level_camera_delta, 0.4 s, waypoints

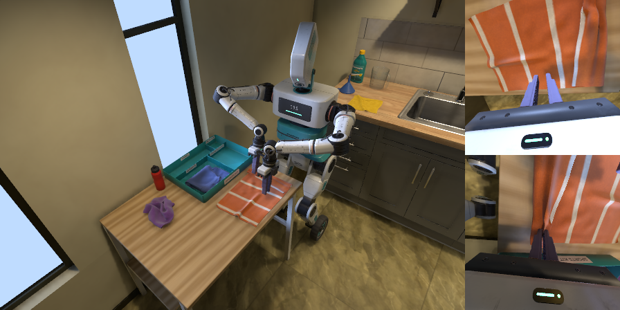R 53 1107 1244, -16 97 -20, -58 -26 -77, 4. L 101 1064 1037, -9 99 -11, 63 15 76, 20. Base. Camera 1132, -4 62 79, 100 7 0

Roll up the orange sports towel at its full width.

R492497491499500500524 L500500500 B500500500
